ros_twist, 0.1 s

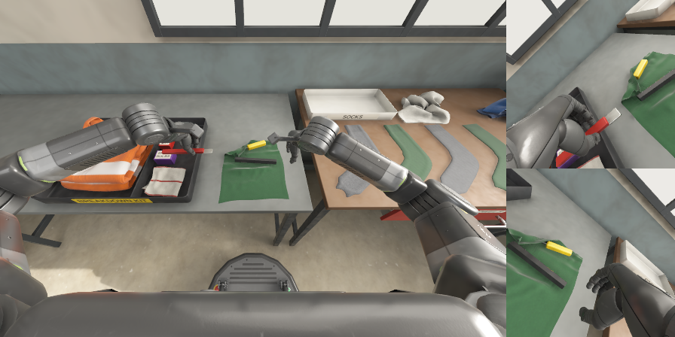R 485 -137 85, 0 0 -100, 100 0 0, 36, tips 15 22 124, 21 72 125, 4 72 125, -12 73 121, -28 74 110. L 484 208 119, 1 -1 -100, -99 10 -1, 12, tips 15 -32 124, 19 -59 126, 3 -58 126, -12 -57 122, -28 -54 109. Base. Head 0 52. Camera 91 1 560, 57 0 -82, 0 -100 0

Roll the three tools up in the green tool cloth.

right_twist: {linear: {x: 0.000, y: 0.000, z: 0.000}, angular: {x: 0.00, y: 0.00, z: 0.00}}
right_gripper: {position: 0.036}
right_thumb: {thumb_x: 0.000, thumb_y: 0.000, thumb_z: 0.000}
right_index: {index_x: 0.000, index_y: 0.000, index_z: 0.000}
right_middle: {middle_x: 0.000, middle_y: 0.000, middle_z: 0.000}
right_ring: {ring_x: 0.000, ring_y: 0.000, ring_z: 0.000}
right_little: {little_x: 0.000, little_y: 0.000, little_z: 0.000}
left_twist: {linear: {x: 0.000, y: 0.000, z: 0.000}, angular: {x: 0.00, y: 0.00, z: 0.00}}
left_gripper: {position: 0.000}
left_thumb: {thumb_x: 0.000, thumb_y: 0.000, thumb_z: 0.000}
left_index: {index_x: 0.006, index_y: 0.012, index_z: -0.004}
left_middle: {middle_x: -0.004, middle_y: 0.011, middle_z: -0.002}
left_ring: {ring_x: 0.000, ring_y: 0.000, ring_z: 0.000}
left_little: {little_x: 0.000, little_y: 0.000, little_z: 0.000}
cmd_vel: {linear: {x: 0.000, y: 0.000}, angular: {z: 0.00}}
head: {pan: 0.00, tilt: 0.00}
